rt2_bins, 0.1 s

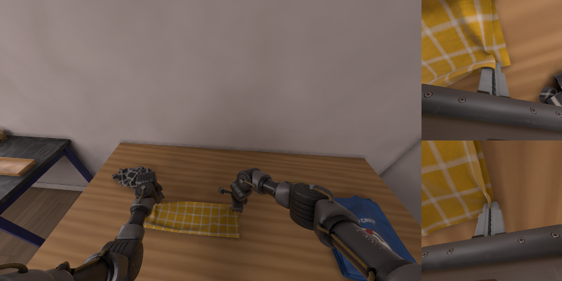R 560 -65 829, 15 3 -99, 99 3 15, 2. L 536 349 829, 6 3 -100, 52 85 6, 2. Base. Head 7 41. Camera 134 10 1649, 75 9 -66, 12 -99 0

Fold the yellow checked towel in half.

0 128 128 127 128 128 128 254 128 128 128 129 128 129 253 128 128 128 128 128
